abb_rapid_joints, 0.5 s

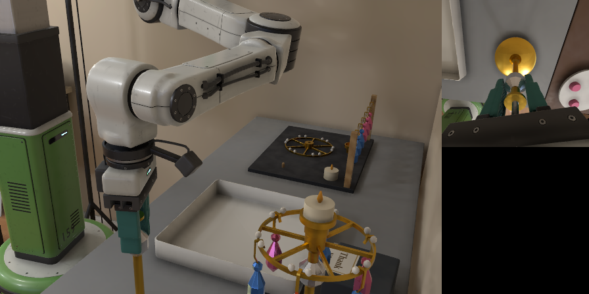R joints 30 82 91 79 -82 -88 61, 492 -518 988, 0 0 -100, 16 -99 0, 35. Torso joints 484. Base. Camera 759 -1019 1367, -24 89 -39, 96 27 1
MoveAbsJ [30.4,81.6,90.6,79.0,-81.8,-88.0,61.2], vmax, fine, tool0;
g_MoveTo 34.5;
Set_torso [483.9];
Set_base [0.0,0.0,0.0];

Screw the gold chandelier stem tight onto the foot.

MoveAbsJ [30.4,82.8,92.4,78.9,-83.3,-86.3,121.8], vmax, fine, tool0;
g_MoveTo 28.9;
Set_torso [485.4];
